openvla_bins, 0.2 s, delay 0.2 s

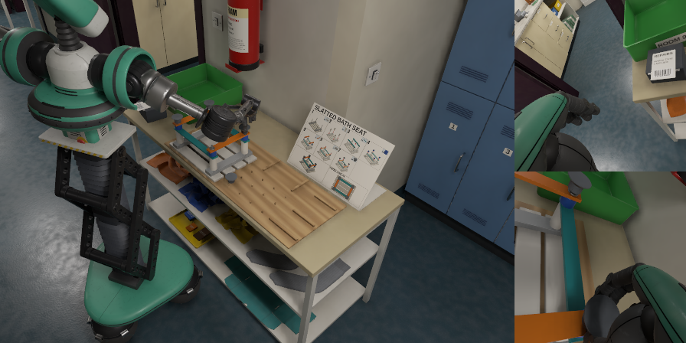R -56 -186 1841, -1 77 64, -13 -63 76, 28, tips 15 25 123, 24 68 125, 6 67 124, -10 42 57, -22 41 51. L -837 -432 1861, -1 77 64, -34 60 -72, 96, tips 15 12 123, 21 -106 124, 4 -106 125, -13 -107 122, -28 -104 102. Base. Camera 1220, 2 -76 -65

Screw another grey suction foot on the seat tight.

128 128 128 129 129 130 34 128 128 128 128 128 128 128 128 128 128 128 128 128 128 128 128 128 128 128 128 128 255 128 128 128 128 128 128 128 128 128 128 128 128 128 128 128 128 128 128
